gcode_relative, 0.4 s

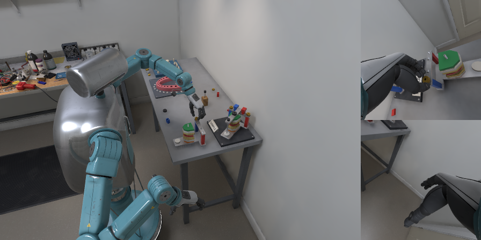R 317 -395 111, -9 0 -100, 100 0 -9, 96, tips 15 -12 123, 21 106 124, 4 106 125. L 541 118 130, 0 1 -100, -52 86 1, 27, tips 15 -26 125, 24 -68 125, 6 -67 125. Base. Camera 200 -837 963, 19 74 -65, 96 -28 -4

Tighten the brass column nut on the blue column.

T2 G91 G1 X-0.6 Y-0.7 Z-0.3 A0.0 B0.1 C29.4 S26.6
